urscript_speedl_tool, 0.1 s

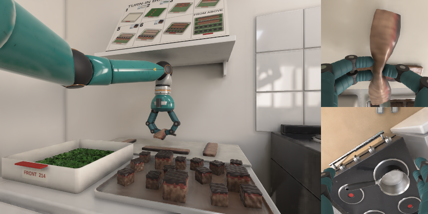R 351 -163 -34, 0 100 0, -69 0 72, 126, tips 0 -75 146, 12 74 147, -12 74 147. L 7 103 581, 0 100 0, 92 0 -39, 10, tips 0 17 130, 12 -10 131, -12 -10 131. Base. Head 46 0. Camera 1006, 0 0 100, 100 0 0

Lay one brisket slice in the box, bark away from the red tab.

speedl(in_tool([0.000, 0.000, 0.000, 0.00, 0.00, 0.00]), a=5) # right
rq_move(0) # right
set_thumb([0.000, 0.000, 0.000]) # right
set_index([0.000, 0.000, 0.000]) # right
set_middle([0.000, 0.000, 0.000]) # right
speedl(in_tool([-0.043, -0.057, 0.004, -0.08, 0.07, -1.48]), a=5) # left
rq_move(239) # left
set_thumb([0.000, 0.000, 0.000]) # left
set_index([0.000, 0.000, 0.000]) # left
set_middle([0.000, 0.000, 0.000]) # left
set_base([0.000, 0.000, 0.00])
set_head([0.00, 0.00])
